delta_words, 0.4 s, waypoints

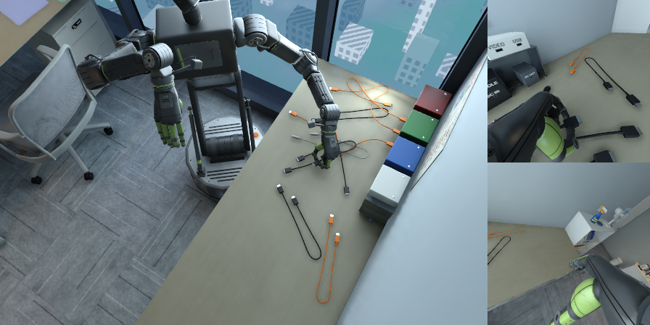R -274 1001 624, 0 100 0, 10 0 -100, 96, tips 15 -12 123, 21 106 124, 4 106 125, -13 107 122, -28 104 102. L 188 1495 724, -43 87 -22, -48 -1 88, 7, tips 19 -31 107, 18 -61 108, 7 -45 62, -10 -42 57, -22 -42 51. Base. Camera 1526, -7 89 44, 100 8 0

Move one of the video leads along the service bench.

R left 1 away 1 tipaway 0 L left 15 down 5 away 30 cw 21 tipleft 1 close 7t501481490i504518489m500500500r500500500l501501500 B500500500
